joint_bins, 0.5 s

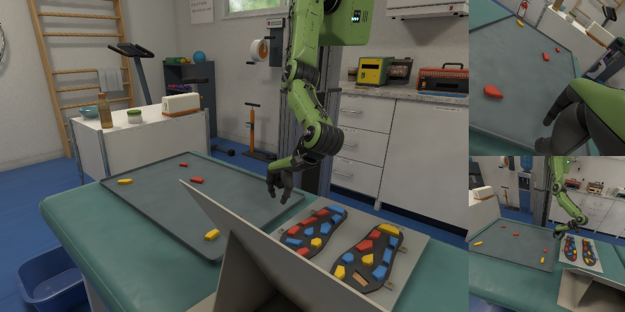R joints 29 25 41 -107 146, 390 -456 65, -4 -3 -100, -97 -25 4, 11, tips 15 29 125, 15 65 125, 7 43 74, -10 40 66. Torso joints 766. Base. Camera 982 -820 452, -87 35 -36, 38 93 -2

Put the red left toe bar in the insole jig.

127 128 130 127 128 28 128 128 128 128 128 128 128 128 128 128 128 128 128 139 127 84
